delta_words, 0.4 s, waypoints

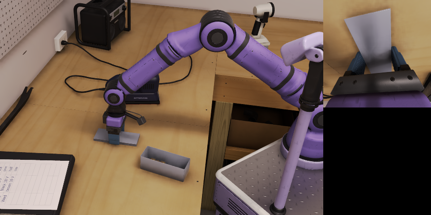R -125 970 1244, 0 100 -1, -16 -1 -99, 65. Camera 986, 3 56 83, 100 -5 0

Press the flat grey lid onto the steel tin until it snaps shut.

R right 1 up 16 near 1 tipaway 0 close 10
